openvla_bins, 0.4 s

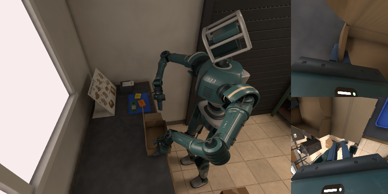R 118 94 1198, 11 97 19, -43 -13 89, 14. L 61 369 982, -46 71 53, -7 -63 77, 9. Base. Camera 944, -6 -77 -64

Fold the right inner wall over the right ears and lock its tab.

136 130 187 94 202 138 19 128 128 128 128 128 128 0 128 128 128
